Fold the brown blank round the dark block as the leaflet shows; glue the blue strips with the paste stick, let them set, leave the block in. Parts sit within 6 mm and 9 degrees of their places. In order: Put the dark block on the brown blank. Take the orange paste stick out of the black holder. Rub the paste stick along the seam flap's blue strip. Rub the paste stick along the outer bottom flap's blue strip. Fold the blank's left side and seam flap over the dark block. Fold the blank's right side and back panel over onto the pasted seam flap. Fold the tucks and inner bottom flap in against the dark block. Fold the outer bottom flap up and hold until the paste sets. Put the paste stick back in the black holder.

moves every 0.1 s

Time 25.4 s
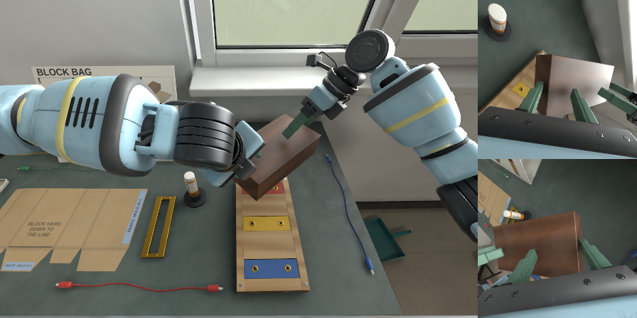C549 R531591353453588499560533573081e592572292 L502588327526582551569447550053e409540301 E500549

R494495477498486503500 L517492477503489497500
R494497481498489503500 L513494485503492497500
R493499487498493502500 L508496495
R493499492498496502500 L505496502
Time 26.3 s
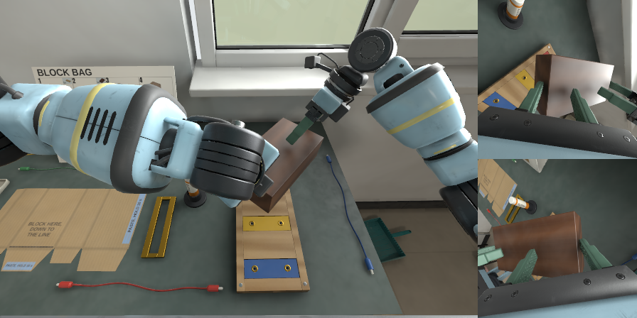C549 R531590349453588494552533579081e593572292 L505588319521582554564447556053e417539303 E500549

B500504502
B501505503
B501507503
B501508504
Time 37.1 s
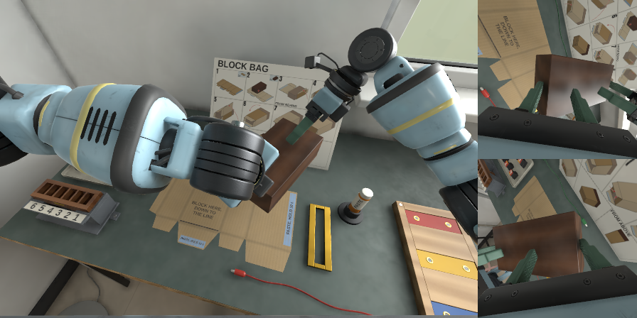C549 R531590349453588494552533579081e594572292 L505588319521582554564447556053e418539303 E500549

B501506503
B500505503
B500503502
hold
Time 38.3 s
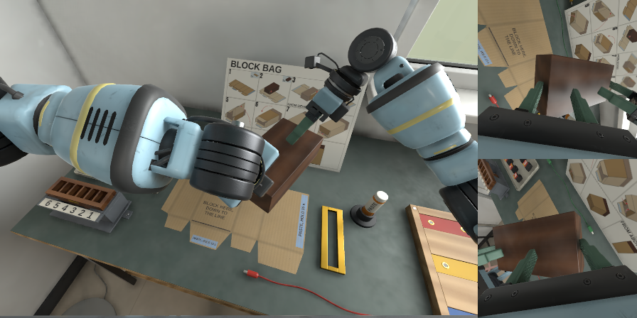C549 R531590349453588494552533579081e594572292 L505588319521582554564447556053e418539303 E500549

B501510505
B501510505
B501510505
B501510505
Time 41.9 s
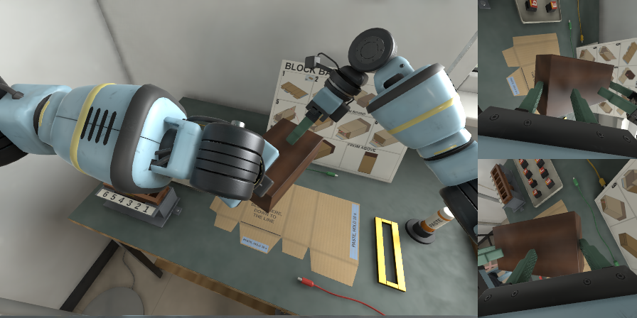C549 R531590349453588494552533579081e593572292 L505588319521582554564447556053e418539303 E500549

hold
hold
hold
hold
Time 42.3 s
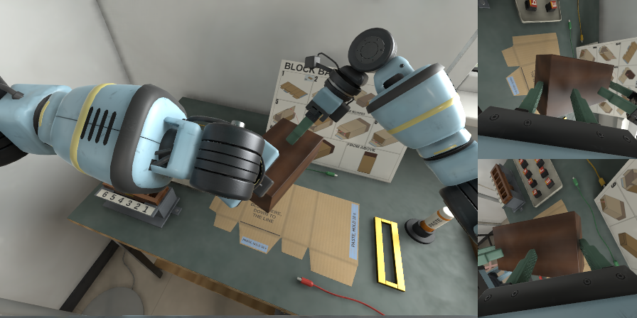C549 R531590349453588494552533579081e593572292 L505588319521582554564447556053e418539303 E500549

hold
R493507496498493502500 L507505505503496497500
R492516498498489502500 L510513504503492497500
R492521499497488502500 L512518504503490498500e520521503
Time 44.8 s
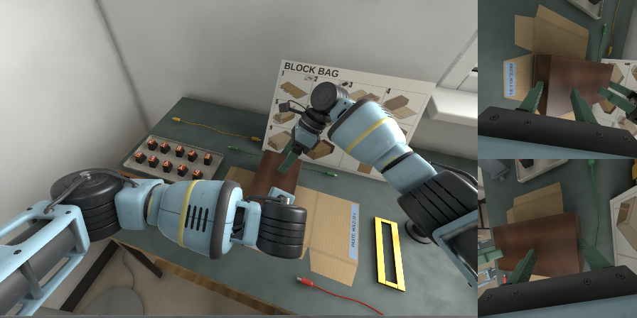C549 R528624354458588479522533592080e580578294 L513621318502582558541447574052e436579296 E500549

R496505493 L501502507e497509496
R496504493 L501501506
R496502494 L501500506
R497501496 L500499504
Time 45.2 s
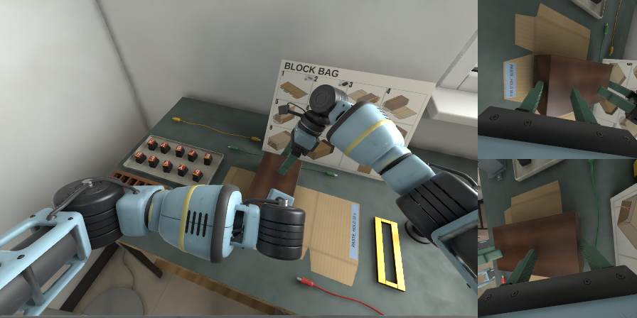C549 R528625354458588479523533592080e579578294 L513623318502581558541446574052e436581295 E500549

R498500499 L499499501
R500499502 L498498498
R501498505 L496497495502501499500
R503497507 L496497492
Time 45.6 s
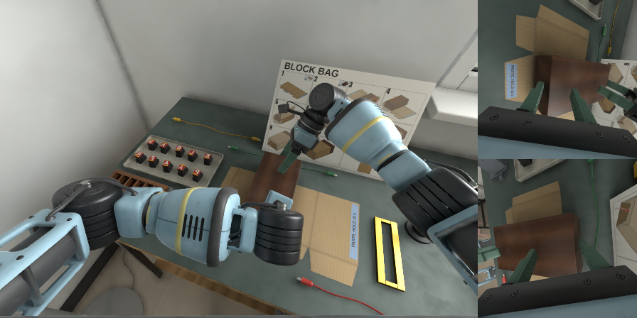C549 R528625355457587477521535591078e577577295 L512622317503580560541444572050e435582295 E500549

R503497507 L497497492
L498498495
R501499501
hold
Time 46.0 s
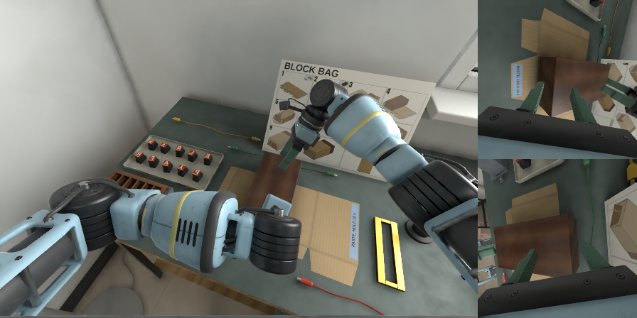C549 R529624357457587476521535591078e575575297 L512621315503580560541444572050e434582294 E500549

hold
R500489500500500500492 L500491499500500500460
R501478500 L499482498500500500460
R502468500501501500500 L498476498499501500460e499487506
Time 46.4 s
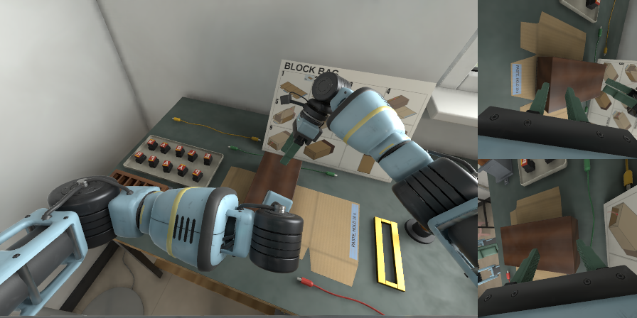C549 R530618357457587476521535591070e576573297 L511616314503580560541444572025e434581295 E500549

R506466498501504499500 L496475500499504501468
R512470495501509498500 L493477503498507501500
R520481493502514497500 L491483505497510501500
R524490492503517497500 L489488507497512501500
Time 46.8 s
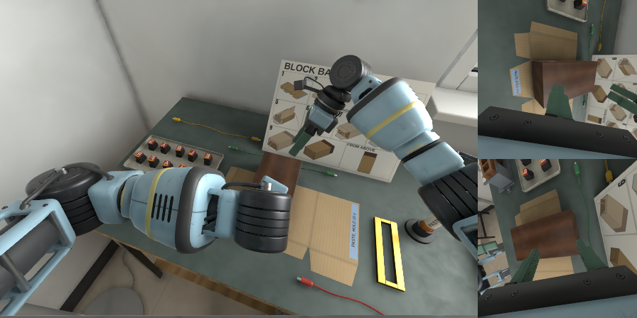C549 R536607355457589486536531588070e586573294 L508608316509582557550447568000e429576297 E500549

R524495492503517497500 L488493509496514501500
R525498491502517497500 L488496510496515501500
R525499492503518497500 L488499510496514501500e473489500
R525500491503518497500 L488499509496514501500
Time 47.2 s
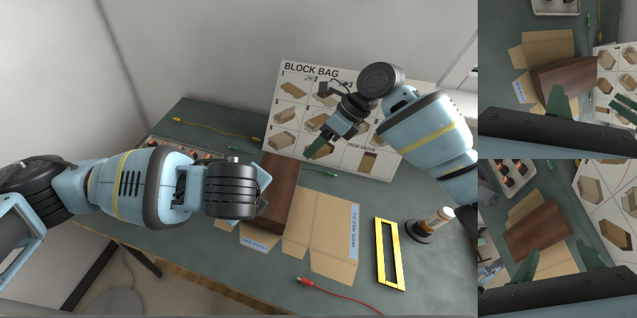C549 R546606351460592501560525576070e599577286 L503606320519585549565452559000e418571298 E500549

R525499491503517497500e527503480 L488499509496514501500
R525499491503517497500e526500480 L487500510496515501500
R525499491503517497500 L487501510496515501500
R525500491503517497500 L487500510496514501500
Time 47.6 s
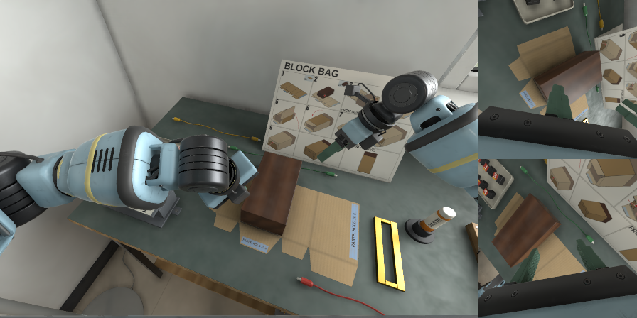C549 R557605348466593515578518559070e611578277 L497606324527588539577456546000e407568296 E500549

R526500491502517497500 L487500509496514502500
R527499491503518497500 L487500509495514502500
R526499491503518496500 L488500509496514501500
R526499491503517496500 L487499510496515501500
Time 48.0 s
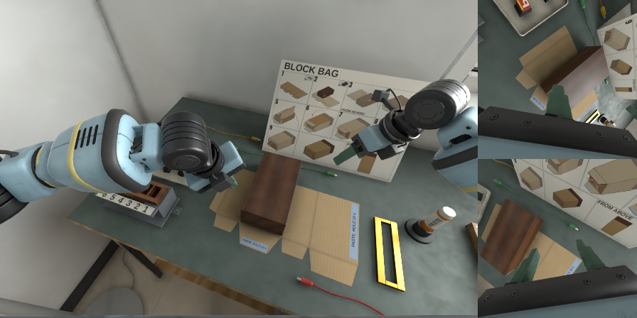C549 R568605344477593527592512537070e619578268 L492606328532591527586460531000e401565294 E500549

R526499491503517497500 L486499509496515501500
R527499491503518497500 L487500509496515501500
R527499490503518497500 L487501509496514501500
R527499490503517496500 L486500509496514502500
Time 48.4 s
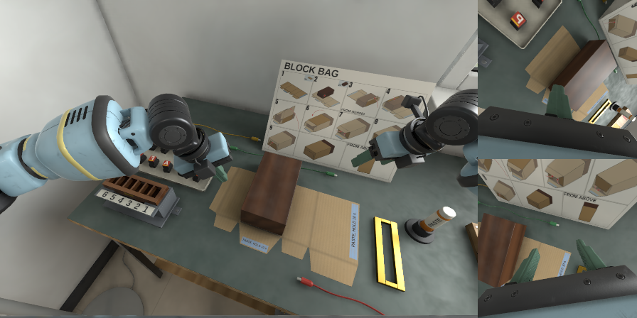C549 R580604339490593536599506512070e626576259 L486606332535593514592463514000e397563293 E500549

R526499490502517496500 L486499509496514502500
R526499490502518497500 L486499509496515501500
R525499490503517497500 L487500509496514501500
R522499492503514497500 L488500508497512501500e502494503
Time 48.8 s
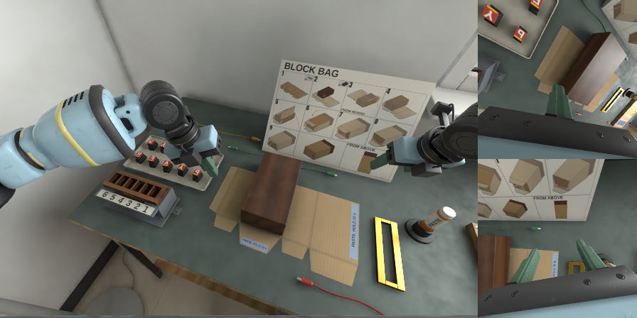C549 R591604335504591541599501487070e631573252 L480605335535594501594465497000e396562293 E500549

R517499494502510498500 L491499506498510501500
R509500496500505499500 L495500503
L499501501499502501500
hold
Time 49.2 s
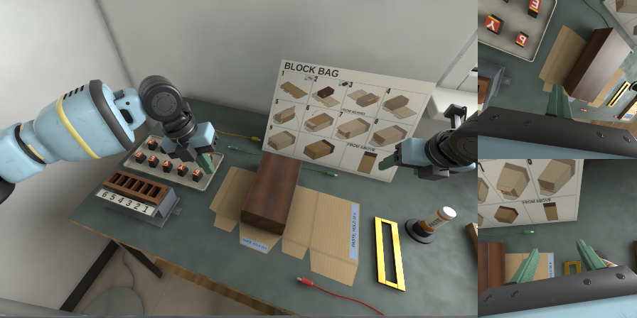C549 R594603334508591541598500481070e632572250 L479605336534594496594466490000e397560294 E500549

R500500500500500500500 L500500500500500500500
B500500499
B500503490
B501507473
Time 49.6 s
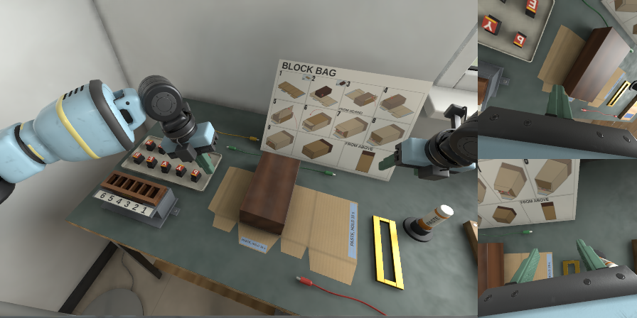C549 R594604334508591541598500480070e632572251 L478605336534594497594466490000e396560293 E500549

B501512455
R499500501 B502515443
B502516439
B502515441
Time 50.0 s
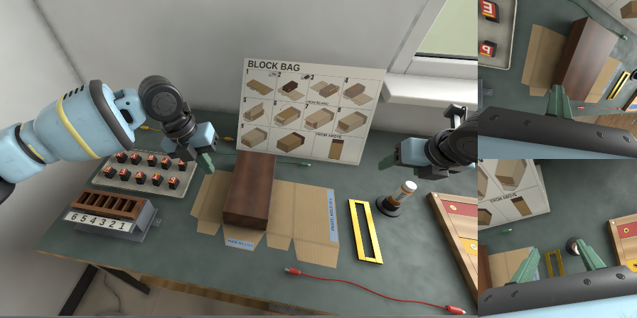C549 R594603334508591541598500481070e632572253 L479605336534594497593466490000e396560292 E500549

B502512452
B501508469
hold
hold
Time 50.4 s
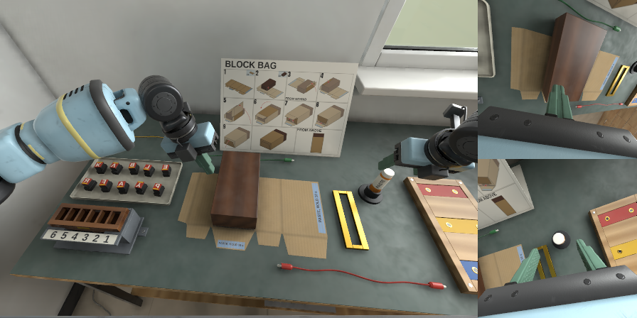C549 R594603334508591541598500481070e632572250 L479605336534594497594466491000e397560294 E500549

hold
hold
hold
R500501500 L498500500
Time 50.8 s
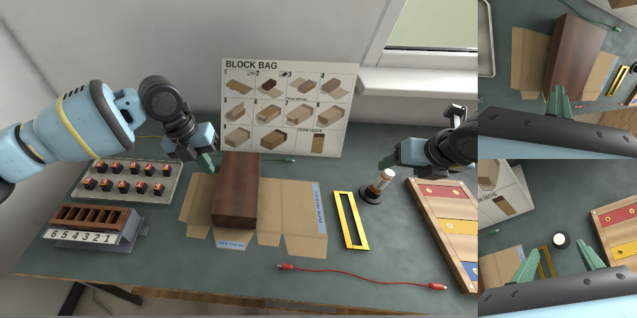C549 R594604334508591541598500481070e632572250 L478605336534594497594466490000e397560294 E500549

R501506502 L490500501
R502511504 L480501502
R501514505 L468502503
R501515506 L459502503
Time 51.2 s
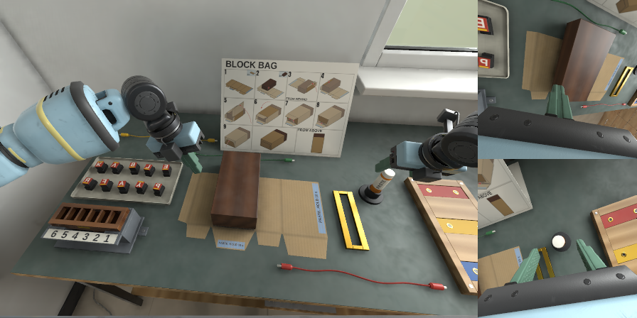C549 R595608336508591541598500481070e631574250 L468606337534594497594466490000e392560291 E500549

R502516506 L453502503
R502517506 L450503504
R502518506 L450503505e475495481
R502518507 L451503504e477494482
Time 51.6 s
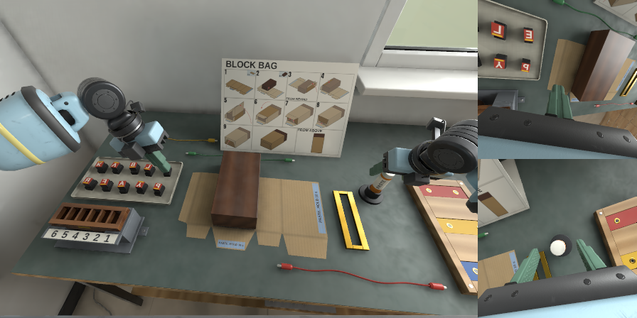C549 R596616339508591541598500481070e630577250 L447607339534594497593466490000e380560283 E500549

R502517507 L453502504e480495483
R502516506 L456503504
R502512505 L463502503
R502511503 L470502502
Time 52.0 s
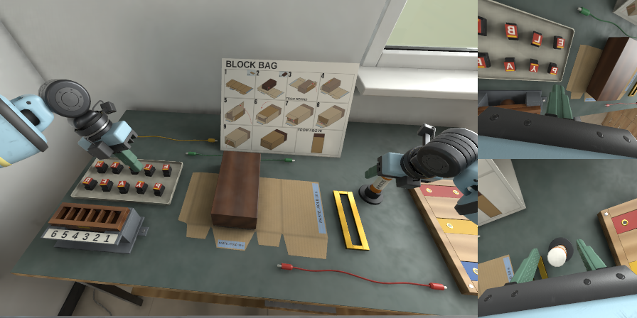C549 R597622341508591541598500481070e628579251 L429608340534594497593466490000e373558276 E500549

R501508503 L480501502
R501507502500501500500 L487500502
L494500501
L498500500
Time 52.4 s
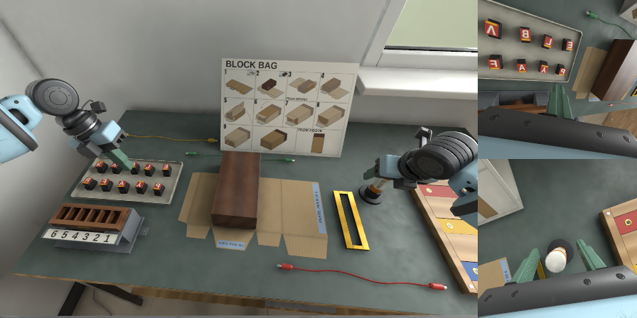C549 R597624342508591541598500480070e628580251 L425608341534594497593466490000e371558274 E500549

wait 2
R500500500500500500460
R500500500500500500460
R500500500500500500460
R500500500500500500460
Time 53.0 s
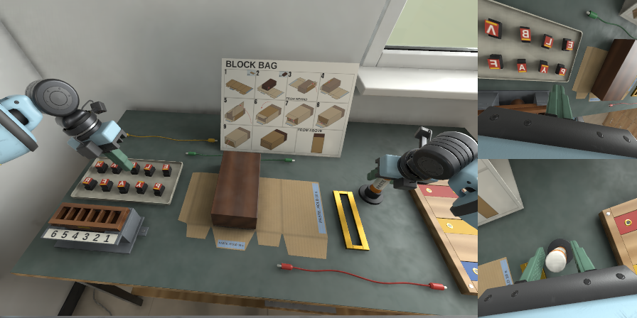C549 R597624341508591541598500480042e628580251 L425608341534594497594466490000e371558274 E500549

R500500500500500500460
R500500500500500500473
R500499500
R500494500
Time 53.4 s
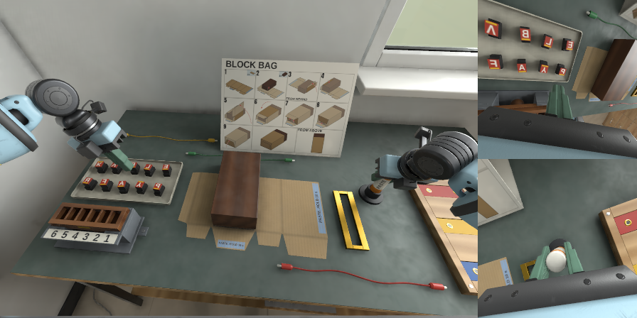C549 R597624341508591541598500480027e628580251 L425608341534594497594466490000e371558274 E500549

R500487500501500500500
R500482499503500499500
R500482498506500499500
R499485496511500498500
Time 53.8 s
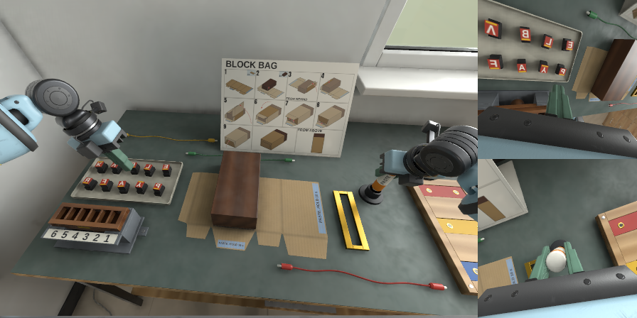C549 R597618341509589545598500480027e629578250 L425608341534594497593466490000e371558274 E500549

R499490494513500497500
R499494496509500498500
hold
hold
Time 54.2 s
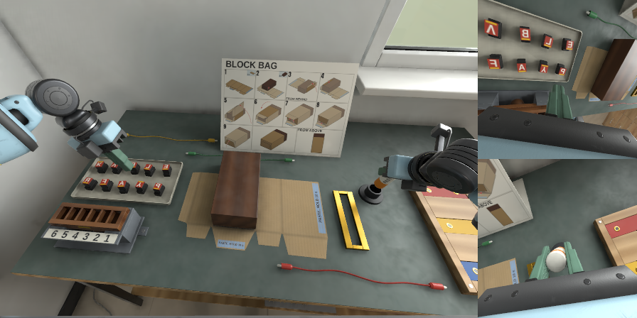C549 R596615340511582556598500480027e632576245 L425608341534594497593466490000e371558274 E500549

hold
R487494500497498500500
R472487500494497501500
R459482501492496501500
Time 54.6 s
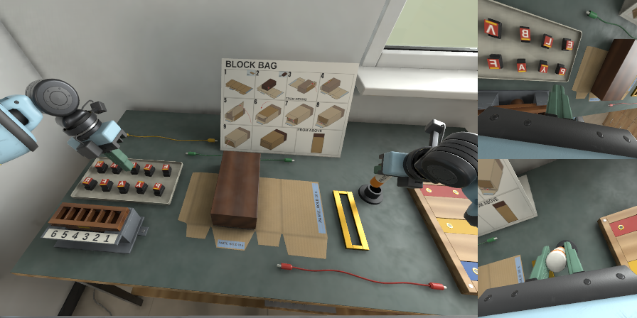C549 R591612340510584553598500482027e629578249 L424608341534594497594466490000e371558274 E500549

R453480501492495501500
R450482500493494501500e474507539
R449485500494494501500e472505538
R447489500495494501500e468506536
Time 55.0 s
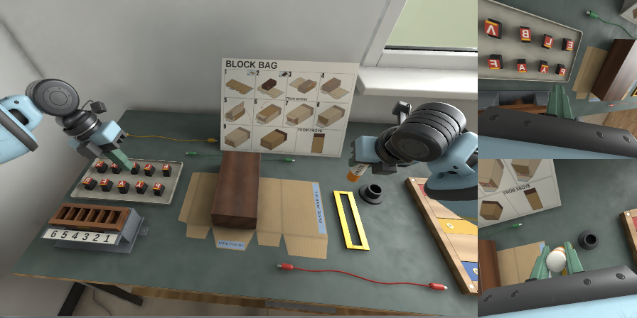C549 R570604340505589544600500490027e619582265 L425608341534594497594466490000e371558274 E500549

R446492501497495501500
R446496501499495500500
R445498500500495500500
R446498500500495500500e465502525
